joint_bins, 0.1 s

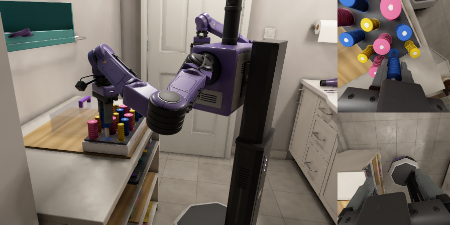R joints 157 89 53 123 46 151 -148, 353 -372 1062, 0 0 -100, -83 -55 0, 94. L joints 120 113 72 133 -42 -134 -36, 310 434 935, 0 0 -100, -96 29 0, 28. Torso joints 691. Camera -314 1008 1266, 50 -79 -34, -84 -55 4

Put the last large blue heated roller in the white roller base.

128 128 128 128 128 128 128 255 129 131 121 129 118 134 123 55 128
